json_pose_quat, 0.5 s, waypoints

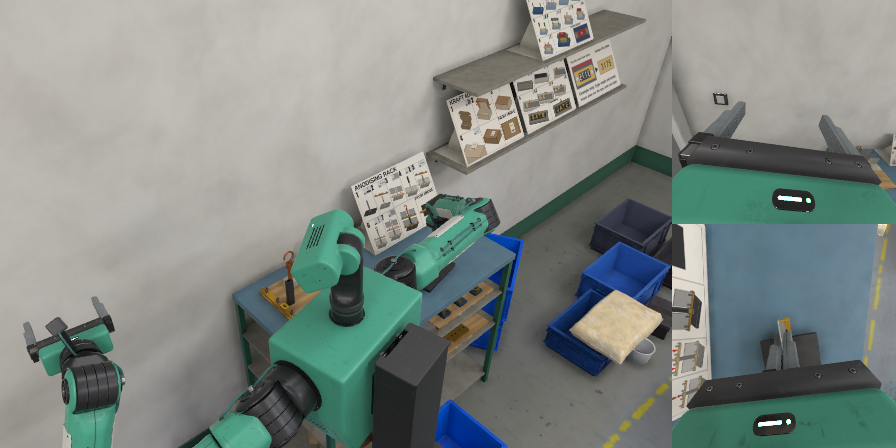R 259 -946 114, -1 -38 -93, -100 3 0, 1. L 385 438 743, 94 -34 -7, -34 -94 -1, 110. Base. Camera -490 754 1519, 48 -64 -59, -81 -59 -1
{"right": {"position": [0.259, -0.946, 0.114], "rotation": [0.137, 0.684, -0.703, 0.136], "gripper": 0.001}, "left": {"position": [0.385, 0.438, 0.743], "rotation": [0.112, 0.720, -0.131, 0.672], "gripper": 0.110}, "base": [0.000, 0.000, 0.000]}

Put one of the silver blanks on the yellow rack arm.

{"right": {"position": [0.258, -0.946, 0.098]}, "left": {"position": [0.385, 0.439, 0.743], "rotation": [0.112, 0.720, -0.130, 0.672]}}
